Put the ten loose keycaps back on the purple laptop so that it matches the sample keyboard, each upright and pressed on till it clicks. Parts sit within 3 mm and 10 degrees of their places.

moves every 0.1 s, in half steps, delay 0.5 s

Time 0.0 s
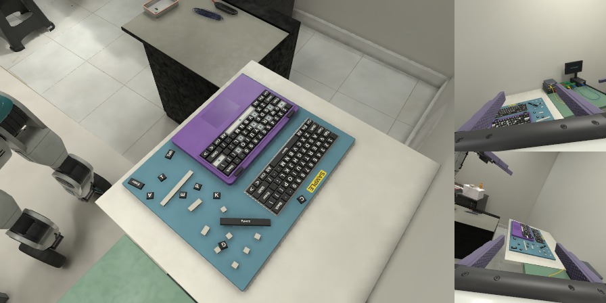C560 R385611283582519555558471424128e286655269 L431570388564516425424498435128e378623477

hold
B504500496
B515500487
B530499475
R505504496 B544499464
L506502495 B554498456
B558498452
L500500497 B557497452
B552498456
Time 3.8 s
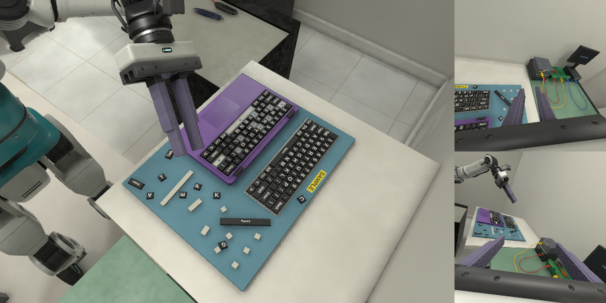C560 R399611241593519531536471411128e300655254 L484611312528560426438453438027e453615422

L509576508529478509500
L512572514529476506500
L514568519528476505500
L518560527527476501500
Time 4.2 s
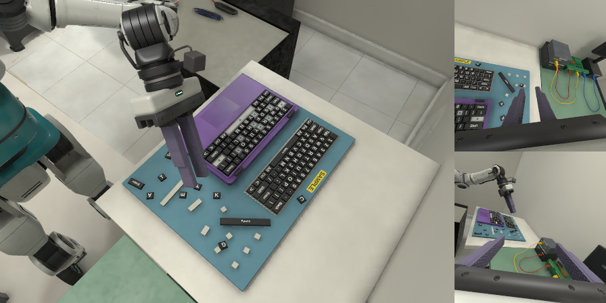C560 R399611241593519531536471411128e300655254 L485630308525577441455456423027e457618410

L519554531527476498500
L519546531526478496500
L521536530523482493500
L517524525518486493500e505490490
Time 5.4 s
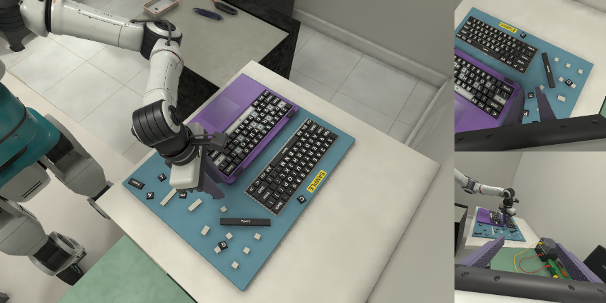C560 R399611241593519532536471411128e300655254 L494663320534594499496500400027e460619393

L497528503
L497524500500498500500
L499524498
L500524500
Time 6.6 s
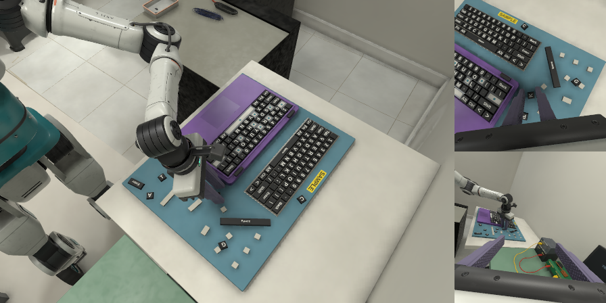C560 R399611241593519532536471411128e300655254 L493672321535594500500500400027e458622394

hold
hold
hold
hold
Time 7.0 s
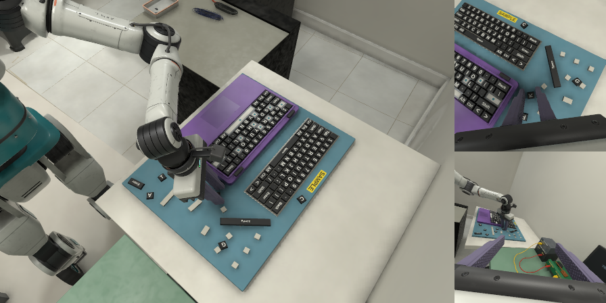C560 R399611241593519532536471411128e300655254 L493673320535594500500500400027e458623394

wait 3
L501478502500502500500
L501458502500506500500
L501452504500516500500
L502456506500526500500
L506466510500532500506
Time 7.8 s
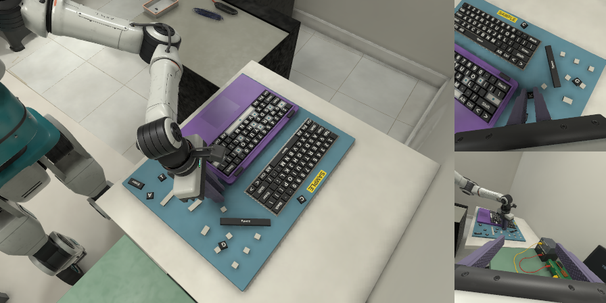C560 R399611241593519532536471411128e300655254 L493673320535594500500500400016e458623394

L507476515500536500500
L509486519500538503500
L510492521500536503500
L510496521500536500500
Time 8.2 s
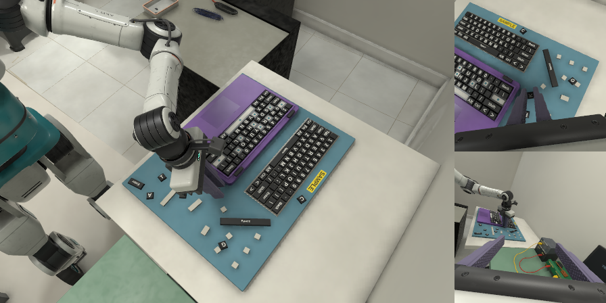C560 R399611241593519532536471411128e300655254 L493666321535594498494500400017e459620395

L507498520500538500500
L507500520500538500500
L508500522498536501500
L508500522498536501500
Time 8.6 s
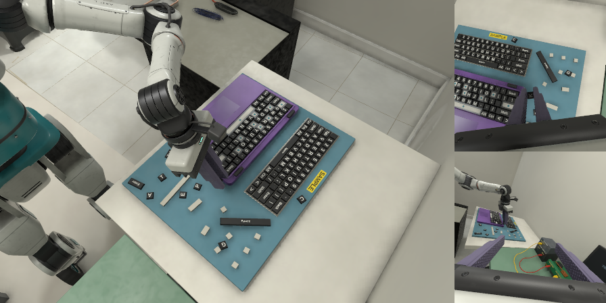C560 R399611241593519532536471411128e300655254 L495660323534594490471500404016e460615403

L508500522500538500500
L507502523500538500500
L507500523500536500500
L508500522500536500500
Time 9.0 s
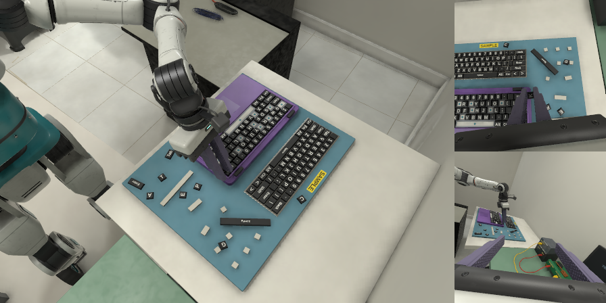C560 R398611241593519532536471411128e300655254 L497660329528594480442500418016e458612413

L507500523500538500500
L507500523500538500500
L507500523500536500500
L507500523500536500500
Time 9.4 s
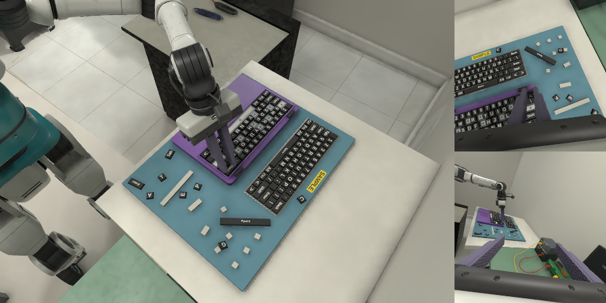C560 R399611241593519532536471411128e300655254 L498660333522594474424500435016e456609420

L508500525500538500500
L507500526500538500500
L505500524500536500500
L507500523500536500500
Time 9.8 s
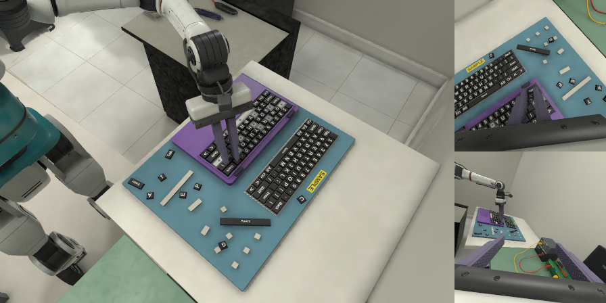C560 R399611241593519532536471411128e300655254 L500660339513594468408500462016e454607425

L507500523502538499500
L507502526502538499500
L507502526500538500500
L507504526500538500500
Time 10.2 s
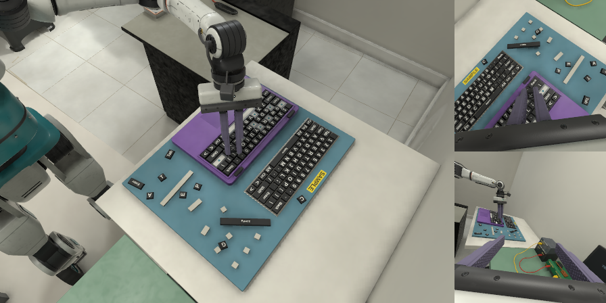C560 R399611241593519532536471411128e300655254 L501660343505594465401500486016e453606426

L505508524500536500500
L505514524502536499500
L507516523502536499500
L504520517501534502500
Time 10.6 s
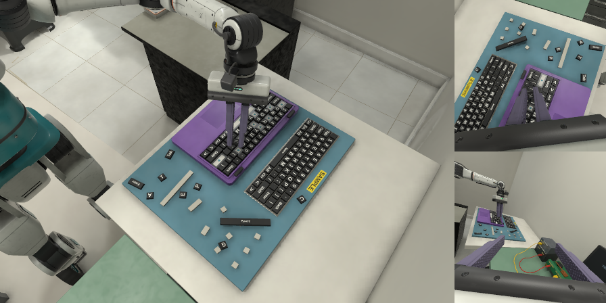C560 R399611241593519532536471411128e300655254 L503660349494594466402500517016e454606425

L503520513501530502500
L501516507502520499500
L501508504500510497500
hold
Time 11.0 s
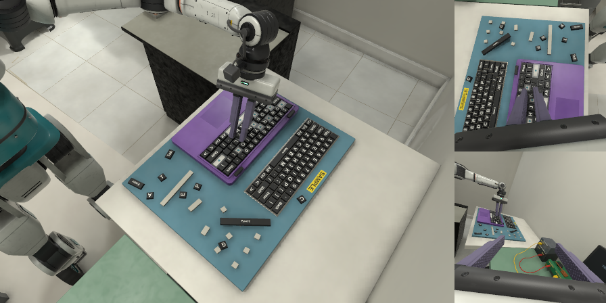C560 R399611241593519532536471411128e300655254 L504661355485594469410500544016e455607422

hold
hold
L499504498
L499506498
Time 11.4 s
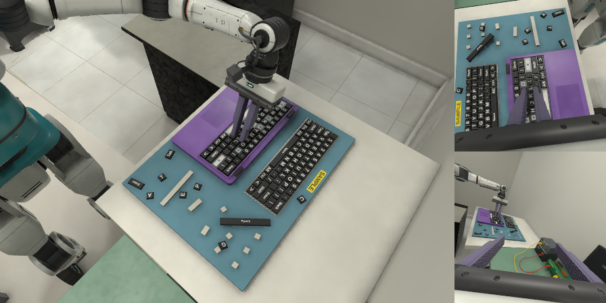C560 R399611241593519532536471411128e300655254 L505665358478594473422499562016e457608417

L500508500
L500506500
L500504500
L500502500500500500515
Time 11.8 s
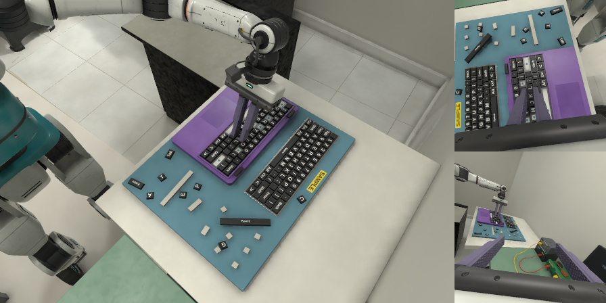C560 R399611241593519532536471411128e300655254 L505666358478594473423500564016e457608418

L500502500500500500506
hold
hold
hold
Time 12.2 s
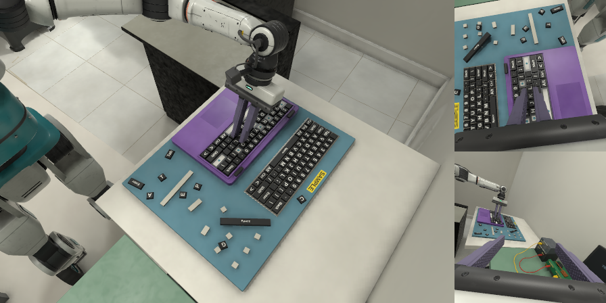C560 R399611241593519532536471411128e300655254 L505667358478594473423500564016e457609418

hold
hold
hold
L497494500
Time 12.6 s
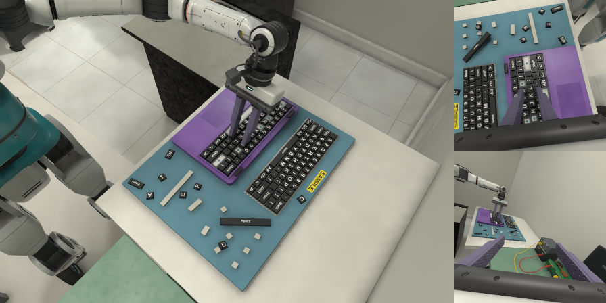C560 R399611241593519532536471411128e300655254 L505668358478594473423500564031e457609418

L497490500500500500478
hold
hold
hold
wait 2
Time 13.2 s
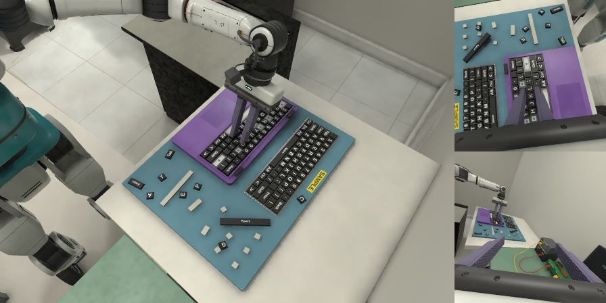C560 R399611241593519532536471411128e300655254 L504667358478594473423500564022e457609418

hold
L500504500
L499508498
L499510498
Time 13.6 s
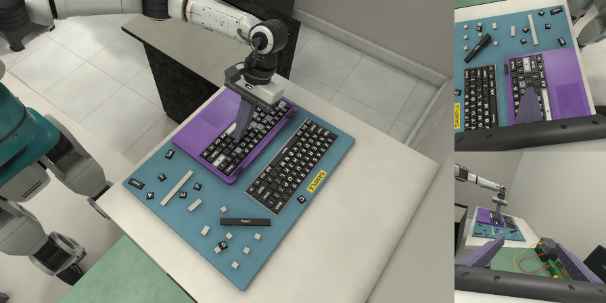C560 R399611241593519532536471411128e300655254 L504666358478594473423500564000e457608418

L500512500
L500514500
L500518500
hold
hold
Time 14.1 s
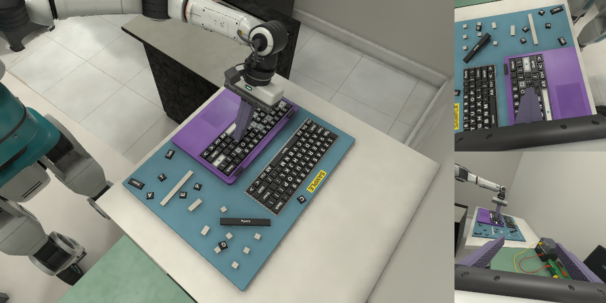C560 R399611241593519532536471411128e300655254 L504667358478594473423500564000e457609418

L499500498501502502500
L496482495500506503523
L488466489498514501500
L479460479497524503500
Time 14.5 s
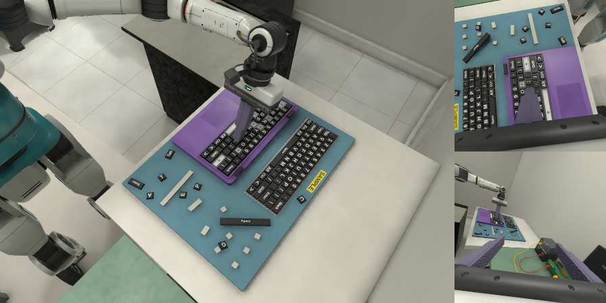C560 R398611241593519532536471411128e300655254 L504668358479594473423501564000e457609418

L464470465497532503500
L454480453495536504500
L446488444497536505500
L442492439497536505500
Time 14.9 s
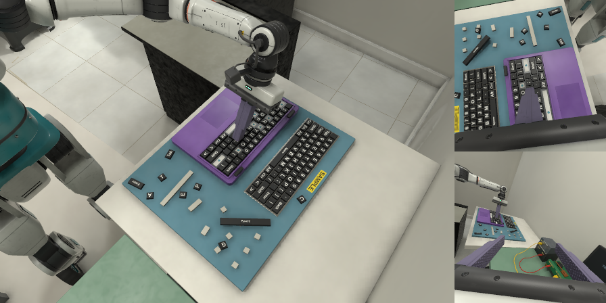C560 R399611241593519532536471411128e300655254 L504665357476594474425500566000e457609417

L441500438498536504500
L442504439498536504500e513498454
L442510439498536507500e511498451
L442516439498536507500e510500444
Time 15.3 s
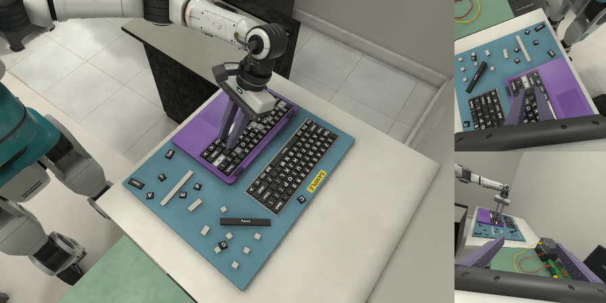C560 R399611241593519532536471411128e300655254 L495659349469592478443500582023e459608413

L446526444500536506500e507500444
L455530451498536504500
L466532464498532504500
L476530476498528504500
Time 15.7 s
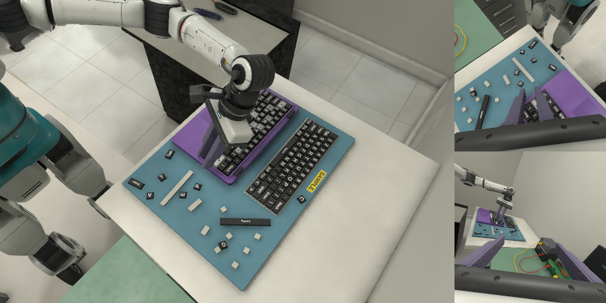C560 R399611241593519532536471411128e300655254 L482659335461591487468500595023e462609403

L487522488500518503500
L496512495501508502500e500496487
L500504500500502500500
hold
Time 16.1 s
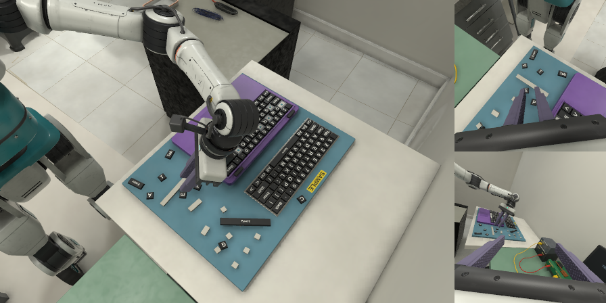C560 R399611241593519532536471411128e300655254 L471665323455589498495500600023e463610391

hold
hold
L502508499
L502514499
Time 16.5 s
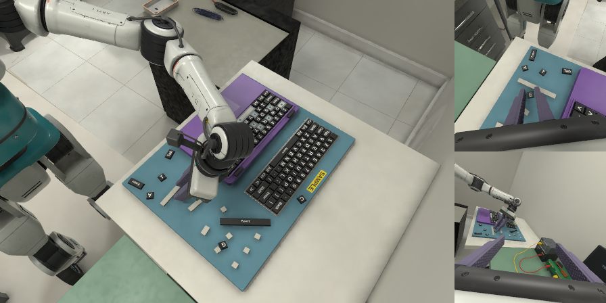C560 R399611241593519532536471411128e300655254 L469669321453588503506500600023e463611384

L500516500
L500512500
L500508500
hold
hold
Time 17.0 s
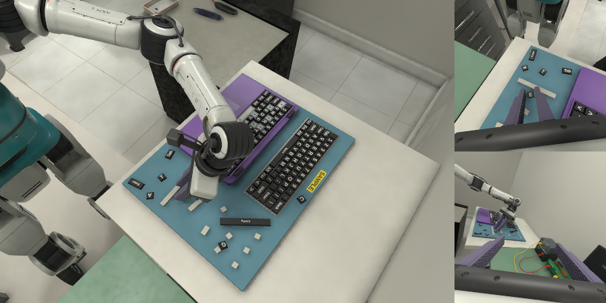C560 R398611241593519532536471411128e300655254 L469670321453588503506500600023e463611384

L500500500500500500491
hold
hold
hold
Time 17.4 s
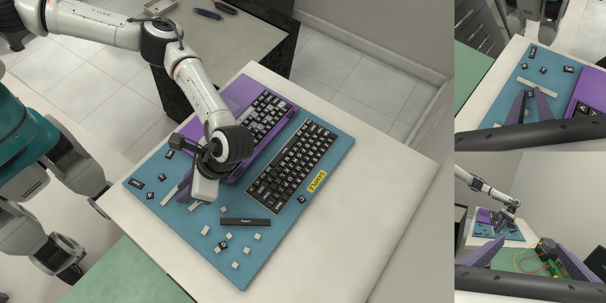C560 R399611241593519532536471411128e300655254 L469672321453588503506500600023e463612384

hold
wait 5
L500474500500496500497
L503448500500492500500
L507438505500484500500e508468525
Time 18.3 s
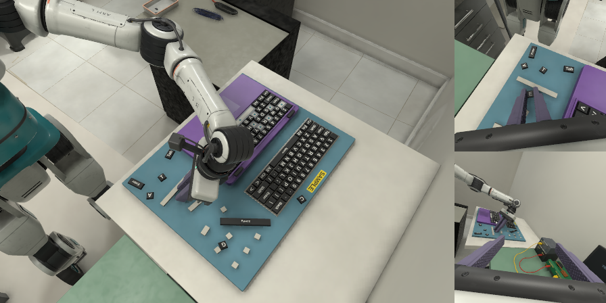C560 R399611241593519532536471411128e300655254 L469673321453588503506500600016e463612384

L511446509500476500500e509464535
L516458515500468500500
L523472520498464501500
L527482525498464501500
L529490528501464502500
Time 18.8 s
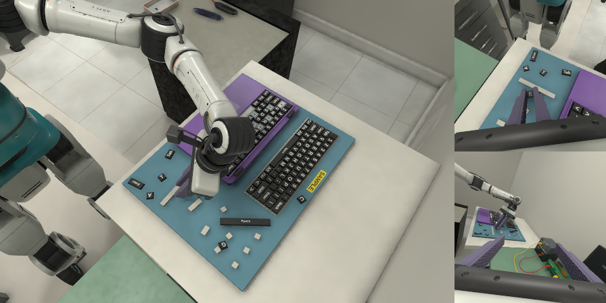C560 R399611241593519532536471411128e300655254 L469667321453588502503500600016e463610385

L529496528501464502500
L531500526500464500500
L531500526500462500500
L531500529500462500500
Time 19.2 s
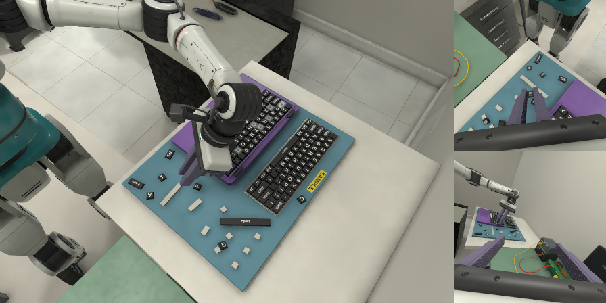C560 R398611241593519532536471411128e300655254 L474657325455588489477500597016e464604394

L531502529500464500500
L532500528500464500500
L532500528500464500500
L531500529500464500500
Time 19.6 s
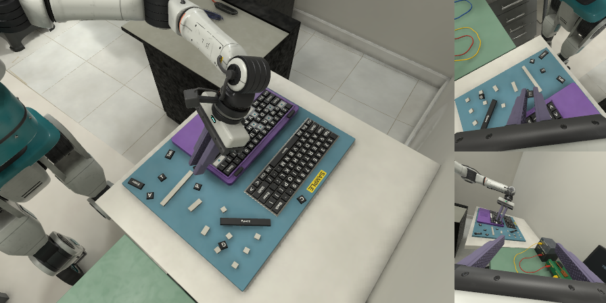C560 R399611241593519532536471411128e300655254 L479656330458588479455500589016e463604404

L531500529500464500500
L531500529500464500500
L532500528499464498500
L532500528499462498500
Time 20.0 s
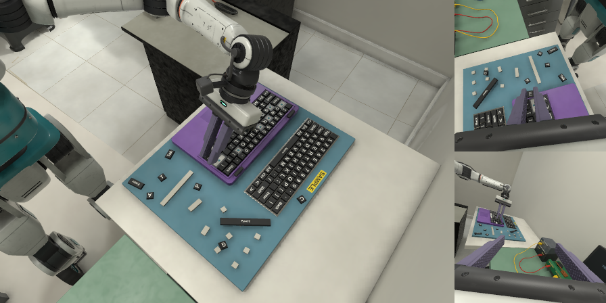C560 R399611241593519532536471411128e300655254 L487656337467588467429500570016e460603414

L531500529500462500500
L533500529500464500500
L533500529500464500500
L532500531500464500500
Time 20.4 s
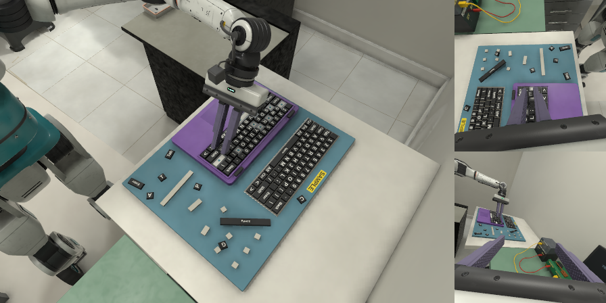C560 R399611241593519532536471411128e300655254 L494656343477588459412500548016e456601423

L532500531500464500500
L532500531500464500500
L533500532500462500500
L533500532500462500500
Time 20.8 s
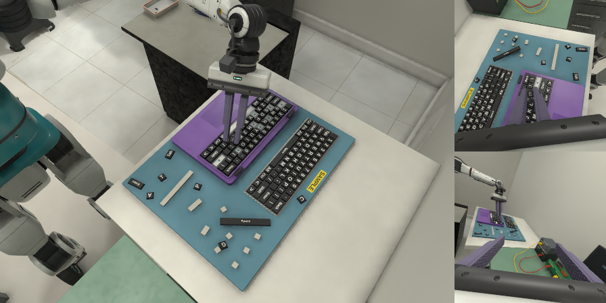C560 R399611241593519532536471411128e300655254 L501656350490588454402500522016e452599430

L532500531500464500500
L532502531502464499500
L532502531502464499500
L532502533500464500500
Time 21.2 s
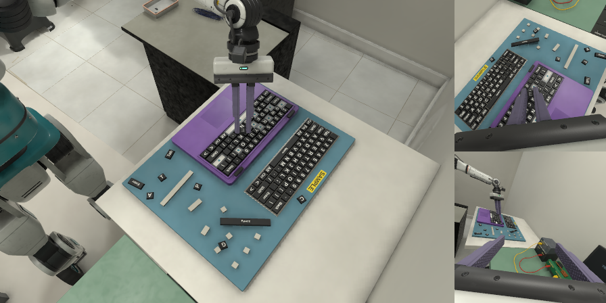C560 R399611241593519532536471411128e300655254 L508656356503588453400500494016e449597435

L532506533500464500500
L532512533500462500500
L529518530502462499500
L526524527502464499500
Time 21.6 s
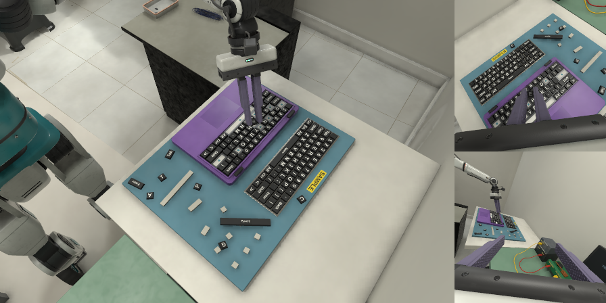C560 R399611241593519532536471411128e300655254 L515656363516588456406500466016e446594439

L521528521499468498500
L517530517499472498500
L509522511500480500500
L503512503500490500500
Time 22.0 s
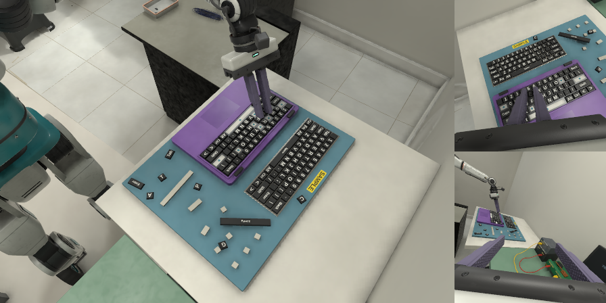C560 R399611241593519532536471411128e300655254 L522658371527588462419500441016e444593441

hold
L501502502
hold
L500500500
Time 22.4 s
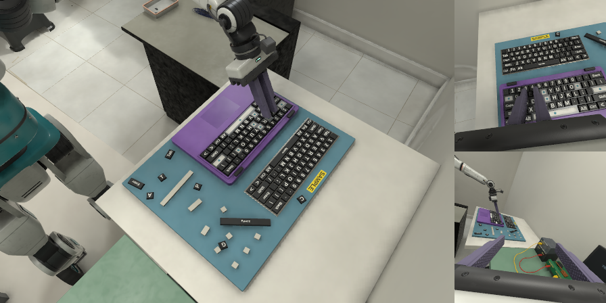C560 R399611241593519532536471411128e300655254 L526664375535588469435500424016e444594442

hold
hold
L502504499
L500506497
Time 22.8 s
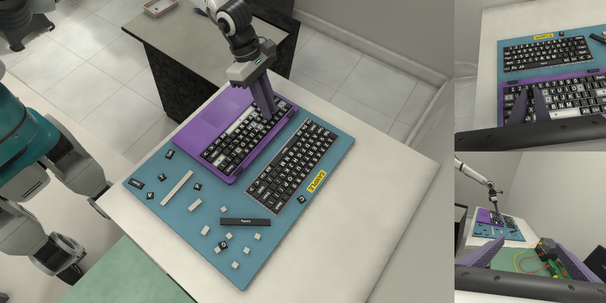C560 R399611241593519532536471411128e300655254 L527665375536588470437500423016e444594441

L499508498
L499506498
L500506500
L500504500501500502506
hold
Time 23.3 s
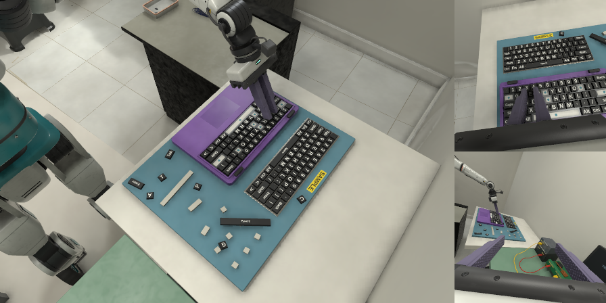C560 R399611241593519532536471411128e300655254 L527666375536588470437500423016e444594441

hold
hold
hold
hold
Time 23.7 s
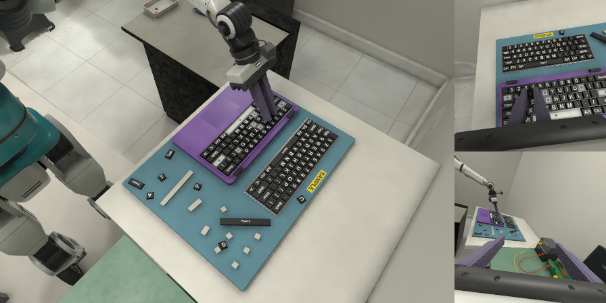C560 R399611241593519532536471411128e300655254 L527667375536588470437500423016e444594441

hold
hold
hold
hold
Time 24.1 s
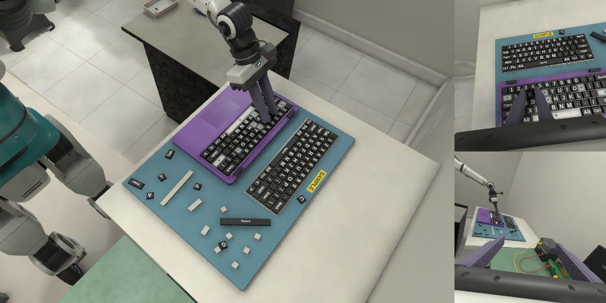C560 R398611241593519532536471411128e300655254 L527667375536588470436500423022e444595441

L498500501
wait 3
L503494500
L504490499500500500478
hold
hold
L502500499
hold
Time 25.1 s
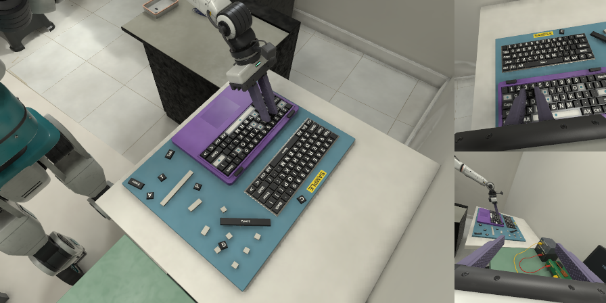C560 R399611241593519532536471411128e300655254 L526667375536588470436500423022e444595441

hold
hold
L502502499
L503508497
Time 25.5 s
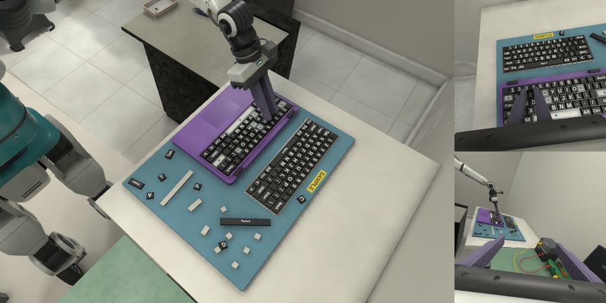C560 R399611241593519532536471411128e300655254 L527666375536589470436500423007e444595441

L503512497
L502512499
L500514500
L500518500500500500500
hold
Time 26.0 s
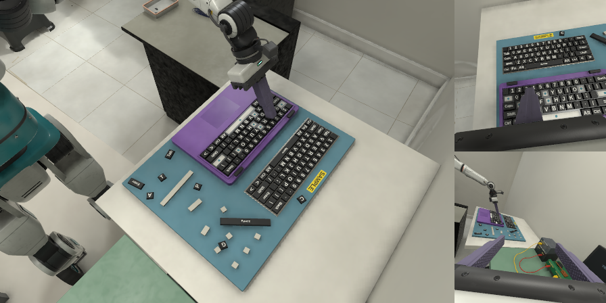C560 R398611241593519532536471411128e300655254 L527666375536588470436500423000e445595440

hold
L502498499
L503480495501502502523
L507464481500506500500
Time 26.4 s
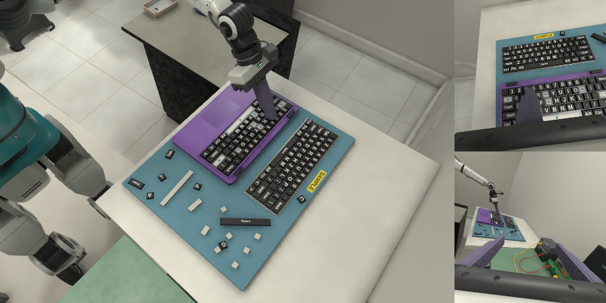C560 R398611241593519532536471411128e300655254 L528667374536588470437500423000e445595440

L507460465500508500500
L514470443500510500500
L521480426500510500500
L523488414500512500500
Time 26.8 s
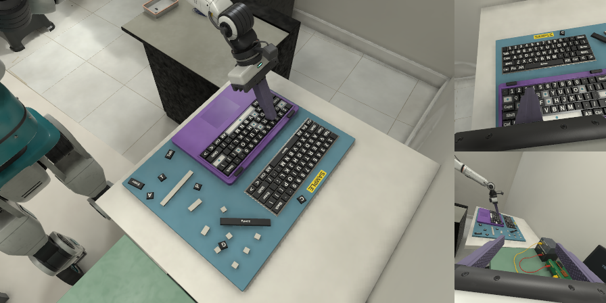C560 R399612241593519532536471411128e300655254 L528667374536588470436500423000e445595440

L525492407500512500500
L527500406502510499500e541516419
L527506406502510499500e536512416
L527510406499512498500e530514413
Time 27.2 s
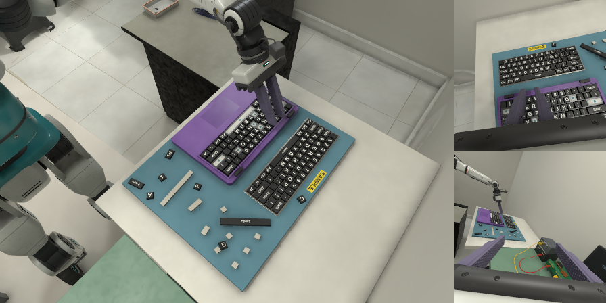C560 R398611241593519532536471411128e300655254 L530659365534588468431500427023e448597436

L522518407499512498500e526510411
L523526414500510497500e519514409
L521532424500510497500e512514413
L516536442499510498500
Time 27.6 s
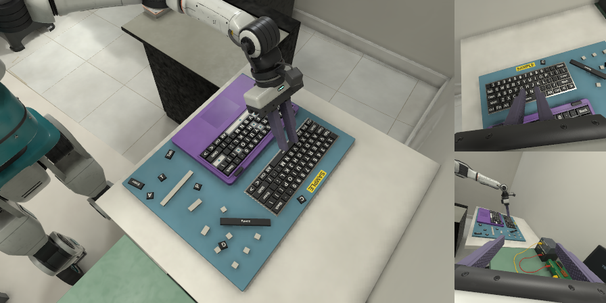C560 R399611241593519531536471411128e300655254 L535658347531589465426500433023e458602420

L511534461499508498500
L507524481
L503512492500502500500
hold
